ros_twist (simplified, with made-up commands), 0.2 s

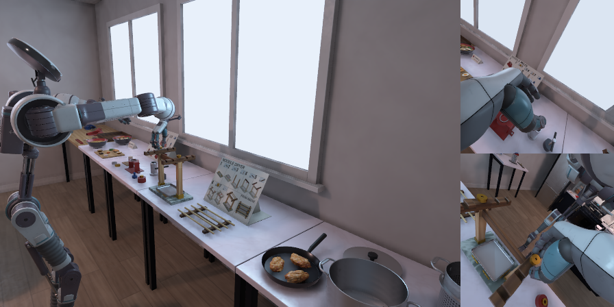R 698 59 1110, 0 2 -100, -93 -37 -1, 34, tips 22 31 153, 33 85 154, 9 85 155. L 616 431 1229, 58 -58 -58, -70 -71 0, 47, tips 21 -24 153, 30 -91 155, 6 -91 154. Base. Camera -161 -1717 1577, 62 74 -26, 77 -63 3

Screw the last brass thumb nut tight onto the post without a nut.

right_twist: {linear: {x: -0.003, y: -0.002, z: 0.001}, angular: {x: -0.01, y: 0.01, z: 2.21}}
right_gripper: {position: 0.034}
right_thumb: {thumb_x: 0.000, thumb_y: 0.000, thumb_z: 0.000}
right_index: {index_x: 0.000, index_y: 0.000, index_z: 0.000}
right_middle: {middle_x: 0.000, middle_y: 0.000, middle_z: 0.000}
left_twist: {linear: {x: 0.000, y: 0.000, z: 0.000}, angular: {x: 0.00, y: 0.00, z: 0.00}}
left_gripper: {position: 0.046}
left_thumb: {thumb_x: 0.000, thumb_y: 0.000, thumb_z: 0.000}
left_index: {index_x: 0.000, index_y: 0.000, index_z: 0.000}
left_middle: {middle_x: 0.000, middle_y: 0.000, middle_z: 0.000}
cmd_vel: {linear: {x: 0.000, y: 0.000}, angular: {z: 0.00}}
